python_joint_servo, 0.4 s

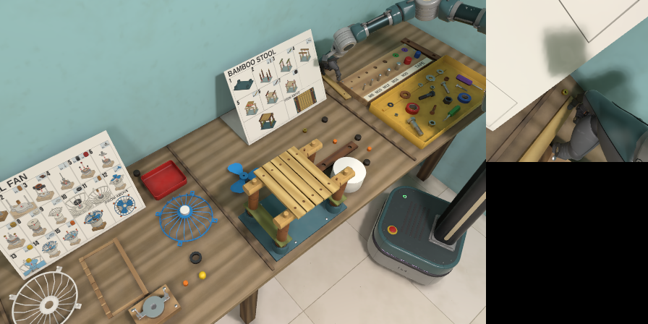R joints 85 19 -111 63 73 -69 69, 646 -102 33, -35 -6 -94, 88 -36 -31, 47, tips 15 5 124, 15 90 124, 6 43 74, -10 40 66, -21 39 60. Torso joints 709. Base. Camera 321 1265 1181, 29 -53 -80, -87 -49 0
arm.servo_j([1.477, 0.327, -1.931, 1.097, 1.268, -1.209, 1.211])
arm.gripper.move(0.047)
arm.move_thumb(0.015, 0.005, 0.124)
arm.move_index(0.015, 0.090, 0.124)
arm.move_middle(0.006, 0.043, 0.074)
arm.move_ring(-0.010, 0.040, 0.066)
arm.move_little(-0.021, 0.039, 0.060)
torso.move(0.709)
base.move(0.000, 0.000, 0.000)

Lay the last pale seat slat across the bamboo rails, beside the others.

arm.servo_j([1.511, 0.365, -1.916, 1.165, 1.262, -1.213, 1.183])
arm.gripper.move(0.027)
arm.move_thumb(0.016, 0.018, 0.107)
arm.move_index(0.017, 0.074, 0.108)
arm.move_middle(0.006, 0.043, 0.075)
